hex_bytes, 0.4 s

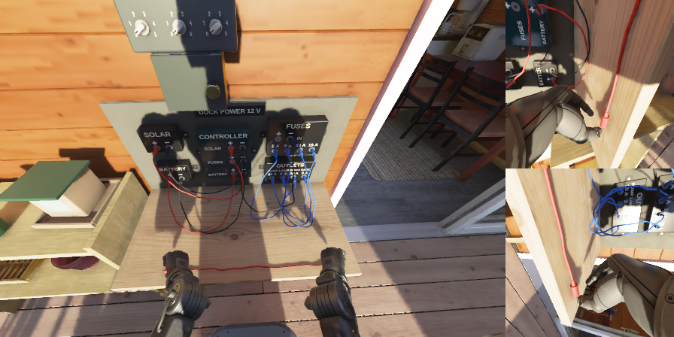R 268 623 198, 68 72 15, -14 -7 99, 12, tips 13 22 105, 13 56 106, 6 36 62, -8 34 55, -18 33 50. L -254 623 182, -70 72 2, -3 0 -100, 12, tips 12 -22 105, 13 -57 105, 6 -36 62, -8 -34 56, -18 -33 50. Base. Camera 655, 0 71 70, 100 0 0

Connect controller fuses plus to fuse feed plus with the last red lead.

87A7F38887FF7F67FDDB780080080080080080080080080080080080080080080087D809880800800800D98800800800800800800800800800800800800800800800800800800
